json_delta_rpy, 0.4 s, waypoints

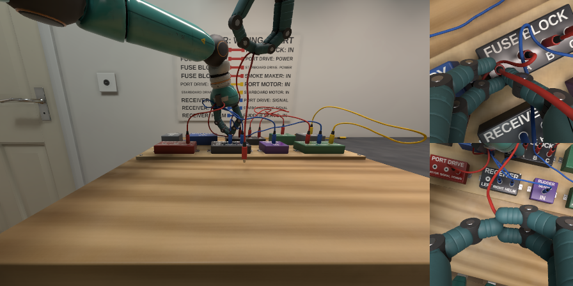R 508 -77 236, 41 14 -90, 28 -96 -2, 0, tips 0 -7 129, 12 3 130, -12 3 131. L 682 -53 61, 32 -23 -92, -49 -87 5, 1, tips 0 9 146, 12 -14 147, -12 -3 146. Base. Head 0 13. Camera 190 0 125, 98 0 -22, 0 -100 0

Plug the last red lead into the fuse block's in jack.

{"right": {"position": {"x": 0.1, "y": -0.2, "z": -0.2}, "thumb": {"thumb_x": 0.0, "thumb_y": 4.2, "thumb_z": -2.8}, "index": {"index_x": 0.0, "index_y": -2.5, "index_z": -1.6}, "middle": {"middle_x": 0.0, "middle_y": -4.1, "middle_z": -2.3}}, "left": {"position": {"x": 0.1, "y": 0.0, "z": -0.2}, "thumb": {"thumb_x": 0.0, "thumb_y": -12.0, "thumb_z": -5.0}, "index": {"index_x": 0.0, "index_y": 9.0, "index_z": -3.0}, "middle": {"middle_x": 0.0, "middle_y": 7.0, "middle_z": -3.0}}, "base": {"forward": 0.0, "left": 0.1, "turn_left": 0.0}}
